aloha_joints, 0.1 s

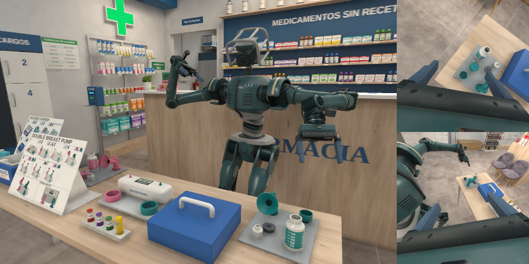R joints 64 53 -8 121 -57 87 -24, 327 -161 516, 16 87 -47, 95 -2 30, 110. L joints 55 85 -54 98 -120 70 55, 484 565 241, 46 35 -82, 61 -79 1, 110. Torso joints 441. Base. Camera 1309 786 522, -71 -67 -23, -68 73 -2
[0.966, 1.485, -0.940, 1.715, -2.103, 1.216, 0.954, 1.00, 1.123, 0.933, -0.144, 2.118, -1.000, 1.513, -0.427, 1.00, 0.441, 0.000, 0.000, 0.000]

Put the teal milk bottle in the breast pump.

[0.966, 1.481, -0.940, 1.711, -2.104, 1.217, 0.953, 1.00, 1.124, 0.931, -0.147, 2.116, -1.002, 1.513, -0.428, 1.00, 0.441, 0.049, -0.020, 0.036]
